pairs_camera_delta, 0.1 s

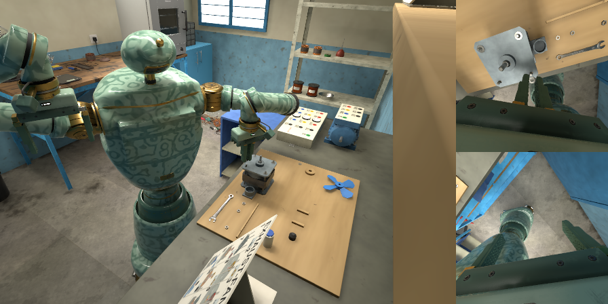R -402 -25 582, -3 83 56, -86 26 -44, 110. L 66 20 850, -3 83 56, -87 26 -43, 12. Base. Camera 633, 3 -83 -56

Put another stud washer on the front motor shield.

R: position x=+0 y=+0 z=+0 | L: position x=+1 y=+4 z=+3 grip=-3 | base forward=+0 left=+0 turn_left=+0.0
